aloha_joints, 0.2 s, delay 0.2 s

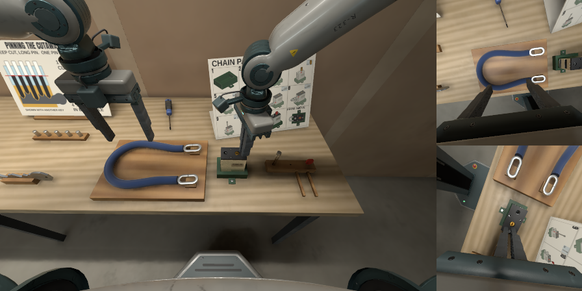R joints 136 15 -134 126 -61 46 156, 447 -81 116, -1 0 -100, 97 26 -1, 8. L joints 132 49 -115 131 -65 80 -107, 431 234 199, 0 0 -100, 0 -100 0, 96. Torso joints 637. Base. Head 0 50. Camera 132 1 517, 64 0 -77, 0 -100 0
[2.308, 0.858, -2.008, 2.287, -1.126, 1.395, -1.860, 0.75, 2.371, 0.262, -2.339, 2.206, -1.060, 0.806, 2.729, 0.06, 0.637, 0.000, 0.000, 0.000, 0.000, 0.873]

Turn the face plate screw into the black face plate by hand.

[2.309, 0.859, -2.008, 2.287, -1.126, 1.394, -1.860, 0.75, 2.372, 0.260, -2.337, 2.207, -1.057, 0.806, 2.732, 0.18, 0.637, 0.000, 0.000, 0.000, 0.000, 0.873]
